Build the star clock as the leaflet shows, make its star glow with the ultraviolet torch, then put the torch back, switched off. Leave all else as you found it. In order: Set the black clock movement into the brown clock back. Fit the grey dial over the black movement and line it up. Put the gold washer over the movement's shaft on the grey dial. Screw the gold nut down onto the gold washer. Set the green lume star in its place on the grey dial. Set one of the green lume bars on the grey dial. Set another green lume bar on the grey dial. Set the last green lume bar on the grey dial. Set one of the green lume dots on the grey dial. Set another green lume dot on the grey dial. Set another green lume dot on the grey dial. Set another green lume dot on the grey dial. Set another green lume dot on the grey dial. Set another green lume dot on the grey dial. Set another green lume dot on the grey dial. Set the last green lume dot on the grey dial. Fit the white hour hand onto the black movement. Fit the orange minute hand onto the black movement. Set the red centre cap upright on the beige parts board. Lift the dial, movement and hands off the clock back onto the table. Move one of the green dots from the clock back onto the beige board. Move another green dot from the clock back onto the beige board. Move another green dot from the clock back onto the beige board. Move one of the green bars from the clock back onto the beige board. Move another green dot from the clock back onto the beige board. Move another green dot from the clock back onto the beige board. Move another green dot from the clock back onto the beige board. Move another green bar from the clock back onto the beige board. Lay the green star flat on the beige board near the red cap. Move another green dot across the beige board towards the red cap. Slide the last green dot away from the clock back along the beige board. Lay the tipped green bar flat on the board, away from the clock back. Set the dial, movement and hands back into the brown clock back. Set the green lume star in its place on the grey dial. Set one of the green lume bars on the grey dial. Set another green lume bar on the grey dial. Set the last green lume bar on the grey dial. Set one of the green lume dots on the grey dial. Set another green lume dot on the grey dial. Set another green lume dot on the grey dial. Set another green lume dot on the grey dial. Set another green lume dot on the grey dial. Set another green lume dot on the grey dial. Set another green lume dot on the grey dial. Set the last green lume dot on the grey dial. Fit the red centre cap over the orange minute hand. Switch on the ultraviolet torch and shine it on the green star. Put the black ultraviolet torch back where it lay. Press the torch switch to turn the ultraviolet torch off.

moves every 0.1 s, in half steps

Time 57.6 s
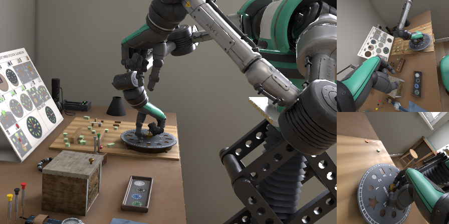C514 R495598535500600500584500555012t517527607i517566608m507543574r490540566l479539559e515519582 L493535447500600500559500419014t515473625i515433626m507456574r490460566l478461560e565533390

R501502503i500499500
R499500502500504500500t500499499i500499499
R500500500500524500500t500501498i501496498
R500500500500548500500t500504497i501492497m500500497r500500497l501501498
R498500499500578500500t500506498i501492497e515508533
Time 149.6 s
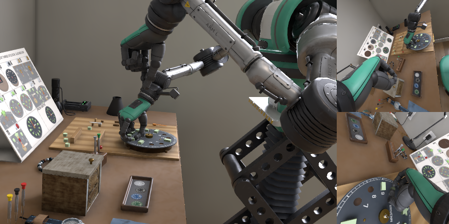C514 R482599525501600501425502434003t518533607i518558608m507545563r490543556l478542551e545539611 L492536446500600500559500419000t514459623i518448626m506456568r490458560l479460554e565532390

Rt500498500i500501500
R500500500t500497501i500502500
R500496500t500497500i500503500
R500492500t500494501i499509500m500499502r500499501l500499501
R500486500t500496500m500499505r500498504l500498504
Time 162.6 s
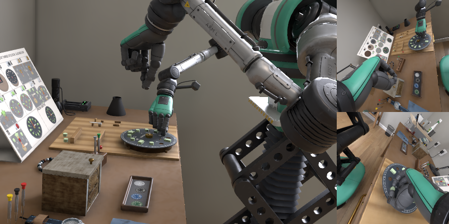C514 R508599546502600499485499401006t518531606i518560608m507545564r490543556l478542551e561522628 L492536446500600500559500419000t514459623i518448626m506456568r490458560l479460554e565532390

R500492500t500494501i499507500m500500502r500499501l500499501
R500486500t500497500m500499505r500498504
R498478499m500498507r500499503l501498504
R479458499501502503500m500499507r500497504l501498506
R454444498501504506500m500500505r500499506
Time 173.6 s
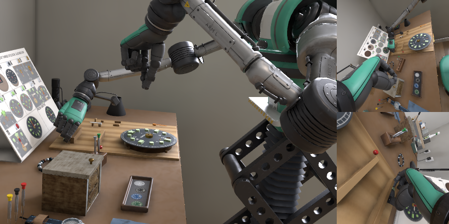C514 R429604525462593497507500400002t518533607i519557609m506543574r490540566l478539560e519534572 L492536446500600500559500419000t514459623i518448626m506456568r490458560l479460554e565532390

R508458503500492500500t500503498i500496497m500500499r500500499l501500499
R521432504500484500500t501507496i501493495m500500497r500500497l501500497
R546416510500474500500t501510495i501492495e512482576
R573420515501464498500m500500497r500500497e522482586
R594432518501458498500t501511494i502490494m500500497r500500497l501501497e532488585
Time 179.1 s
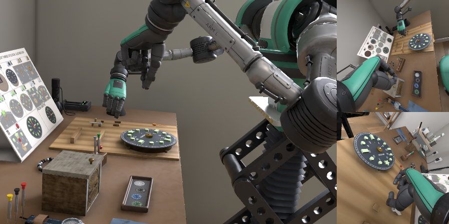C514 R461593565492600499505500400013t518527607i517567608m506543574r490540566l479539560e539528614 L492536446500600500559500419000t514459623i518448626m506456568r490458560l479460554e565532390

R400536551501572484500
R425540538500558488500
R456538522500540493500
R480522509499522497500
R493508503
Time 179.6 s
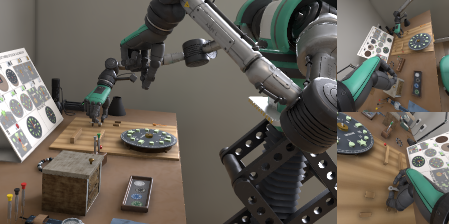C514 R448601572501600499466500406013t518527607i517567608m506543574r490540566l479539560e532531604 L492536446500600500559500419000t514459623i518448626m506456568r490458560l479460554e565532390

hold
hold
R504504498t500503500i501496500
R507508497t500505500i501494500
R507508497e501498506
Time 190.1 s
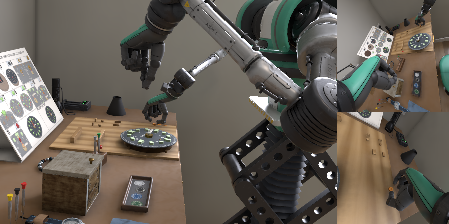C514 R499602591500600500416500555012t517528607i518566608m506544574r490541566l478539559e575519632 L492536446500600500559500419000t514459623i518448626m506456568r490458560l479460554e565532390

R501508498502498501500t500503500i500497500
R501516498t500505500i500495500
R501514498i500495500
R500508500i501494500
Ri501494499
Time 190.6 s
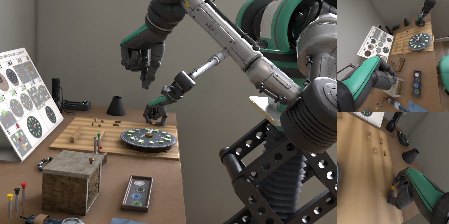C514 R499605590499600500416499554004t517533607i518560608m506544574r490541566l478539559e576522632 L492536446500600500559500419000t514459623i518448626m506456568r490458560l479460554e565532390

R500502500t501501499i501494499
Rt500498499i500499499
Rt500502498i500498498m500500499r500500499l501500499
R500496500t501505497i501496497m500500497r500500497l501500497
R499488497500496500500t501506497i501495497
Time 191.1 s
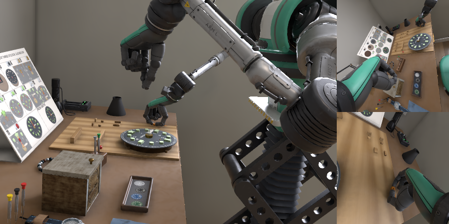C514 R499605590500600500416499554002t518533605i519558608m506544572r490541564l479540557e576522631 L492536446500600500559500419000t514459623i518448626m506456568r490458560l479460554e565532390

R498472487501480498500t500506498i501493497m500500497r500500497
R498460473501460498500i501492496m500500497r500500497l501500498
R497456451501432498500m500500497l501501498
R495458436502408497500t500505498i501492496m500500497r500500497l500500498
R493464428502398497500m500500497r500500497l500500498
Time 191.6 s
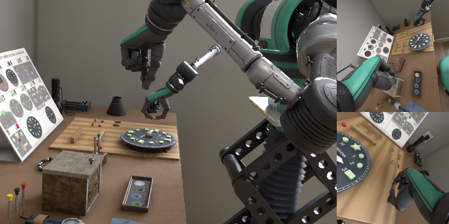C514 R498595579502600503400502502002t518534606i518558608m507544568r490541560l479540554e575511634 L492536446500600500559500419000t514459623i518448626m506456568r490458560l479460554e565532390

R493468428501398498500t500507497i502491496m500500497l500500498
R493474428501404498500m500500497r500501497l500501498
R494478430502408501500i502492495m500500497l500501498
R495480429502408501500m500501498
R493482428502406501500
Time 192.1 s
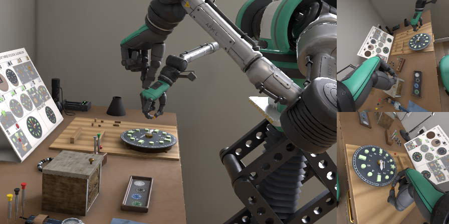C514 R497590561499600506433504426002t518534606i519557609m507544563r490541557l479541551e571515633 L492536446500600500559500419000t514459623i518448626m506456568r490458560l479460554e565532390

R493486423503402499500m500501499r499501499l500501499
R496488420502398501500
R496492415502396501500
R496498415502394504500e408564429
R497506425502402504500
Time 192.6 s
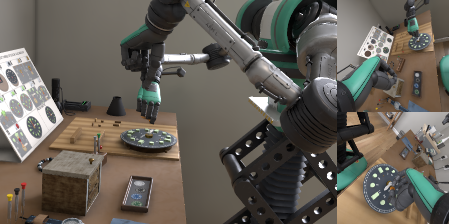C514 R495588540492600505518506402002t518534606i519557609m507545563r490542556l478542551e554534620 L492536446500600500559500419000t514459623i518448626m506456568r490458560l479460554e565532390

R498516450502424504500
R498518473501450503500
R499512490500476500500
Rt501505497r500501499
Rt500503498i500494496
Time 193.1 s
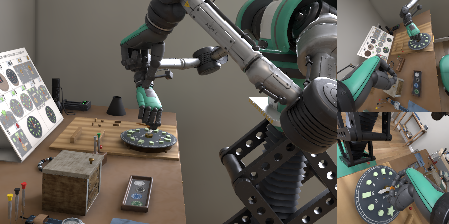C514 R495591535491600503547507412003t518534606i519557609m507545563r490543556l478542551e544539610 L492536446500600500559500419000t514459623i518448626m506456568r490458560l479460554e565532390

R500498500t500502499i500495497m500500501r500501500l500500501
Rr500500501
R500500500499500502500m500500502r500500502l501499502
R502502501495488504500
R505504503489474507500
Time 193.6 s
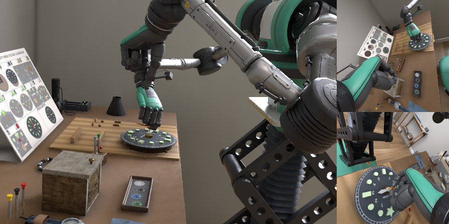C514 R495591535489599500552506415003t518533607i518557609m507545564r490543558l479541552e544539610 L492536446500600500559500419000t514459623i518448626m506456568r490458560l479460554e565532390

R503504502490476505500
hold
R500502500
hold
R502502501
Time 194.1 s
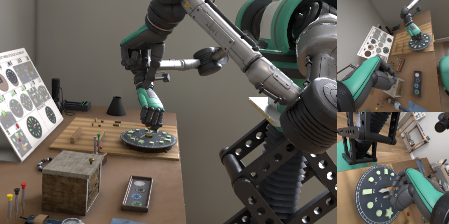C514 R495592535487599495558504419003t518533607i518557609m507545564r490543558l479541553e545539610 L492536446500600500559500419000t514459623i518448626m506456568r490458560l479460554e565532390

hold
R500500500
hold
hold
hold
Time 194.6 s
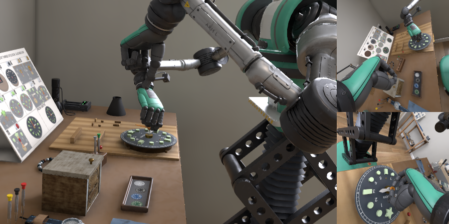C514 R495592535487599495558504419003t518533607i518557609m507545564r490543558l479541553e545539610 L492536446500600500559500419000t514459623i518448626m506456568r490458560l479460554e565532390

R500500500491504504500
R500500500483510504500
R501502503486508503500t499502499i501495496
R501504503
hold
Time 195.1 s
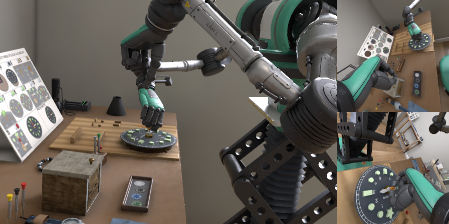C514 R495593535485598488555498416003t518533607i518558608m507545564r490543558l479541553e548540613 L492536446500600500559500419000t514459623i518448626m506456568r490458560l479460554e565532390

R500504500
R500506500i501495497
R500508500
R500508500
R500510500m500499501
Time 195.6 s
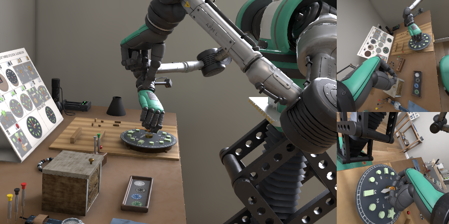C514 R495594535485598488555498416003t517533607i518558608m507545565r490543558l479541553e549540612 L492536446500600500559500419000t514459623i518448626m506456568r490458560l479460554e565532390

hold
hold
Rt500503499i501494497m500500499r500500499
Ri501493496m500501498l500501499
Rt500506497i502491495
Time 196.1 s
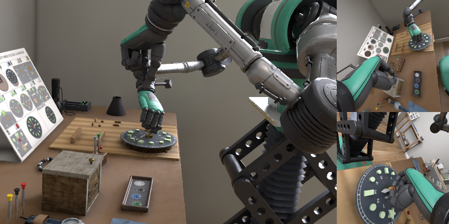C514 R495595535485598488555498416003t517533606i518558608m507545564r490543557l478541552e549540612 L492536446500600500559500419000t514459623i518448626m506456568r490458560l479460554e565532390

R500502500t501512495i503486492m500501500
R500500500t502517491i504482488
Rm500500499r500500499
Rt502518490i504481487
hold
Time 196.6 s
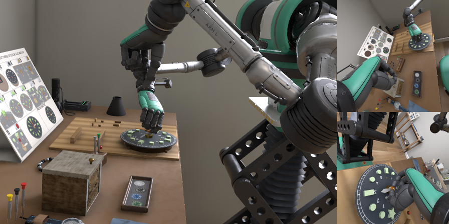C514 R495595535485598488555498416003t518533607i519557608m507545563r490543556l478542551e549540612 L492536446500600500559500419000t514459623i518448626m506456568r490458560l479460554e565532390

hold
R500502500500496500500
R500504500500494500500
R500506500
R500510500
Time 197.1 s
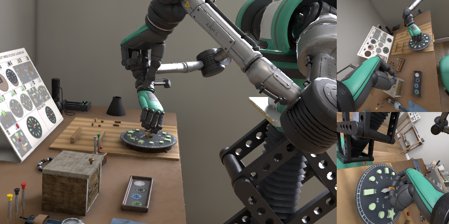C514 R495595535485598487557498418003t518533607i519557608m507545563r490543556l478542551e548540612 L492536446500600500559500419000t514459623i518448626m506456568r490458560l479460554e565532390

R502514501
R502516501
R502520501
R500520500
Rt502518489i504482488r500501499l500500499
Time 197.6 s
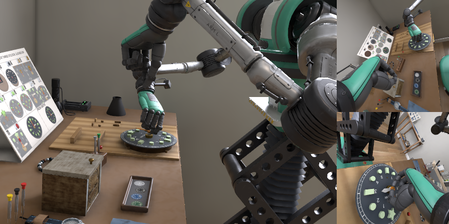C514 R495595535484598487557498418003t518533606i519557608m507545563r490543556l478542551e548541612 L493536446500600500559500419000t514459623i518448626m506456568r490458560l479460554e565532390

hold
R500512500
R500506500
R500502500
R500498500
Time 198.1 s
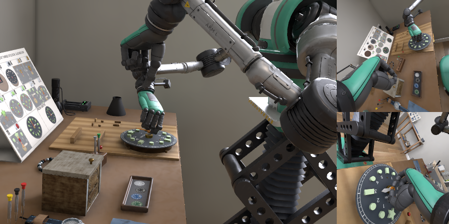C514 R495595535485598487557498418002t518534606i518557608m507545563r490543556l478542550e548541612 L492536446500600500559500419000t514459623i518448626m506456568r490458560l479460554e565532390

R500496500500500500500
R500494500
hold
hold
hold
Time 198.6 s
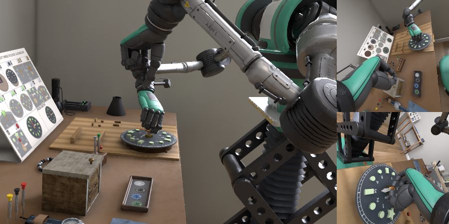C514 R495595535485598487557498418002t518534607i518557609m507545563r490543556l478542550e548540612 L492536446500600500559500419000t514459623i518448626m506456568r490458560l479460554e565532390

R500498500t501510495i502490494
R500500500t500500499i500499500
R500498500t500499500i500501500
R500494500t500498500i500502500
R500488500t500497501i500503500
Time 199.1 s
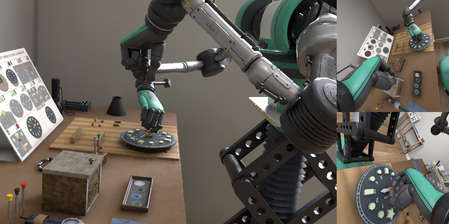C514 R495594535485598487557498418004t518532607i518559609m507545563r490543556l478542550e548540612 L492536446500600500559500419000t514459623i518448626m506456568r490458560l479460554e565532390

R497480498501502498500t500496500i500503500
R477470491501512498500t499493499i499507499m500499504r500498504l500499503
R454470479502526497500t498493499m500499506
R428486465505546491500m500500506r500498507l501498506
R410504456505560489500t497497499i500501500m500500506r500500504l501499503
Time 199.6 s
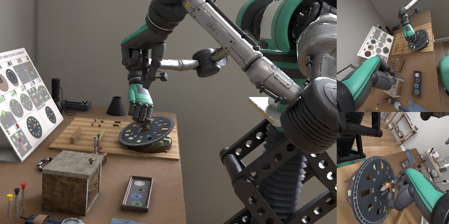C514 R485589530487599494535498406016t521524606i517566608m507544569r490541561l478540555e543540608 L493536446500600500559500419000t514459623i518448626m506456568r490458560l479460554e565532390

R401522451505566489500t496499500m500500505r500500504l501498503
R402538449504568486500t495501501m500499504r500500502l501499503 L497502498500500500500
R407542452501570487500t499503500r500500502
R415546459500568488500t501505500m500500501r500500502
R438544471498554492500l500500501e479506454
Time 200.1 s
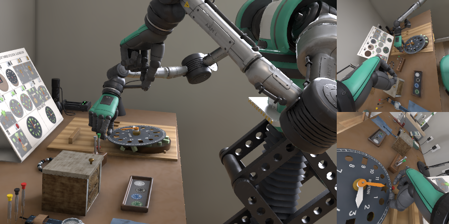C514 R461598518498600500476500403013t516527606i518566608m507543574r490541565l479539559e533545591 L492536446500600500559500419000t514459623i518448626m506456568r490458560l479460554e565532389

R463538484499538494500t501500500r500499501e491506473
R483524494501522498500t500501500i500497499m500500499r500499500
R497512498500508500500t501504499i501495498m500500497r500500497l500500498
Rt501502500i500501500m500500501r500500501l500500501
R502502501r500500501l500500501
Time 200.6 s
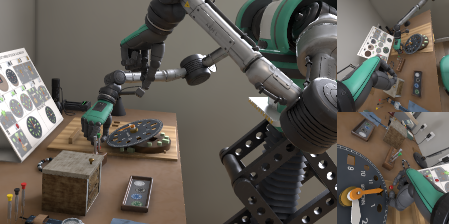C514 R458602517500600500464500407009t517529606i518564607m507543573r490540565l479539559e532545588 L492536446500600500559500419000t514459623i518448626m506456568r490458560l479460554e565532390

Ri499503501
R501502498t501499501
R500504493
R497506489
R498510492
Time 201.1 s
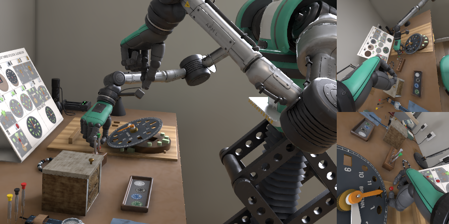C514 R457603516500600500464500407011t518528607i517566608m507544574r490540566l479539560e531546586 L492536446500600500559500419000t514459623i518448626m506456568r490458560l479460554e565532390

R499512494
R500512500t500499500
R500508500
hold
hold
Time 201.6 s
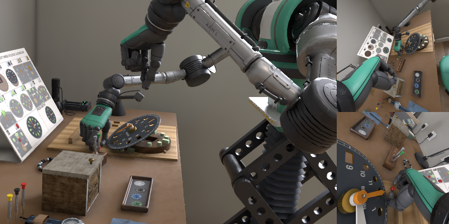C514 R457605515500600500464500407012t517528607i517566608m507544574r490540566l479539560e531546585 L492536446500600500559500419000t514459623i518448626m506456568r490458560l479460554e565532390

hold
Rt500505500i500495500
R502502501
Ri500495500
Rt501502500i501495500
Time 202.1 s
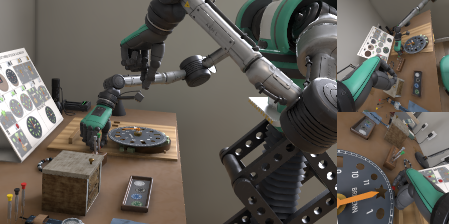C514 R457606515500600500464500407005t517532607i518561608m507544574r490540566l479539560e531546585 L492536446500600500559500419000t514459623i518448626m506456568r490458560l479460554e565532390

Ri501495500
Rt500502500i501495500
R500494500t500499499i500499499
R502488501t500502498i500498498m500500498r500500499l500501499
R517468511t501505497i501495497m500500497r500500497l501500497
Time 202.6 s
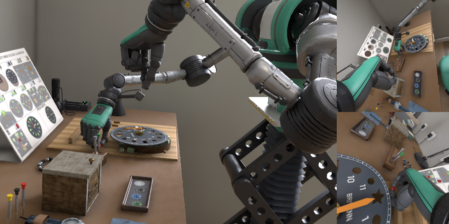C514 R458604515500600500464500407003t518533606i519557607m507544573r490540565l478539559e531546586 L492536446500600500559500419000t514459623i518448626m506456568r490458560l479460554e565532390

R538450521t501506497i501495497m500500497l501501497
R565444535500498500500i501494497m500500497r500500497
R583448544i501495497m500500497r500500497l501500497
R593458551500496500500i501494497m500500497l500500498 L502498501
R596468550t500505497m500500497r500500497l500500498
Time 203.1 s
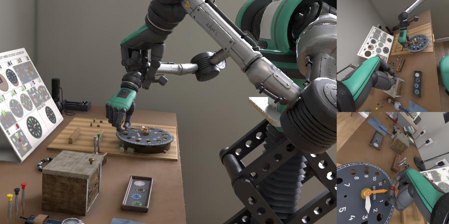C514 R477591526498600500466500406001t518534606i519557608m507544569r490540561l479539555e542544604 L492536446500600500559500419000t514459623i518448626m506456568r490458560l479460554e565532390

R598478551499496497500i501493496m500500497r500500497l500500498
R596488550t500507497i501491496m500500497l500501498
R572504540m500500497r500501497l500501498
R544516525499498497500t499498503i499502503m499500508r500500507l500499506
R520516510t500501503i500500503l500499507
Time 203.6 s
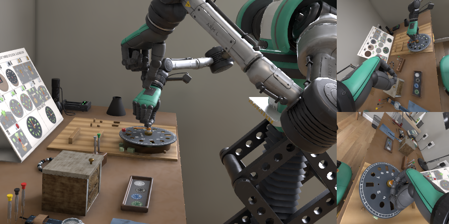C514 R495590535499600499467499405000t517538605i519552606m506543569r491540561l479539556e557537620 L492536446500600500559500419000t514459623i518448626m506456568r490458560l479460554e565532390

Rt500502502
Rt500504501i500499501
R503506502t500501499m500500501
Rt500503498i500498499m500500499r500500499l500500499
Rm500500497r500500497l500500497
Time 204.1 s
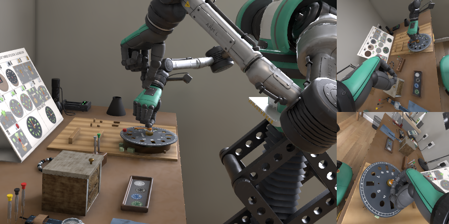C514 R495590536500600499468499405000t517540606i519552608m506543573r491540565l478539559e558536620 L492536446500600500559500419000t514459623i518448626m506456568r490458560l479460554e565532390

R500500500500500500500
Rm500500497r500500497l501500497
Rm500500497r499501498l501501498
hold
hold
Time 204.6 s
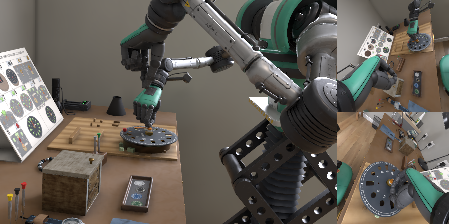C514 R495590536500600499468499405000t517540606i519551607m506544569r490541561l479540555e558536620 L492536446500600500559500419000t514459623i518448626m506456568r490458560l479460554e565532390

R496498500500498500500
R471492501500488500500t501500499i500500499
R443490500502474501500t500495500i499506500m500500502r500500502l500500502
R417506501502454501500t500490500i498512500r500499504
R408528497503440499500t500490502i498513501m500500502r500499505
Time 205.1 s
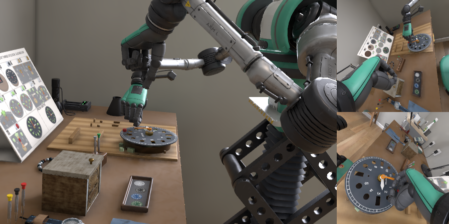C514 R482591536500600500491500400003t517533606i518559607m506544570r490540564l479540557e549539614 L492536446500600500559500419000t514459623i518448626m506456568r490458560l479460554e565532390

R427534497500446500500t500492502m500500502r500500502l500500502
R455530496500460500500t500497500m500500502r500500501
R481518500501480503500m500500502
Rm500500502l500499501
R501502503502500501500m500500502
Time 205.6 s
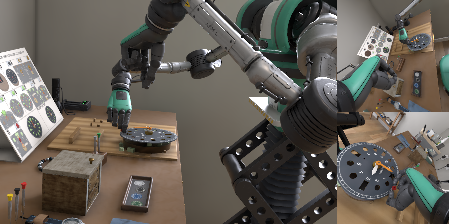C514 R474596535500600500515500401011t517529606i517565608m506543573r490540566l478540559e537541601 L492536446500600500559500419000t514459623i518448626m506456568r490458560l479460554e565532390

hold
hold
hold
hold
R500500500501502498500t500499500i500501500
